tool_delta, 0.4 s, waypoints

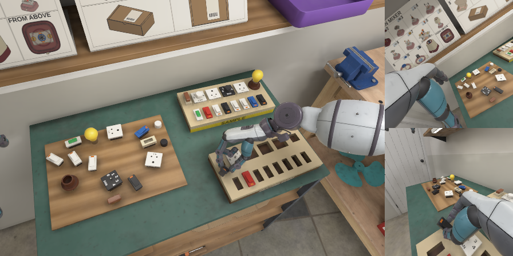R 158 780 395, -25 82 -51, -90 0 44, 6, tips 22 39 152, 24 77 154, 9 55 90. L -327 450 198, 0 100 0, 35 0 -94, 119, tips 22 14 152, 30 -130 154, 6 -130 154. Base. Camera 862, 5 82 57, 100 -5 0

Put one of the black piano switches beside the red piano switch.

R506495488502496497494t502517495i502484495m500500495 L500500500 B500500500
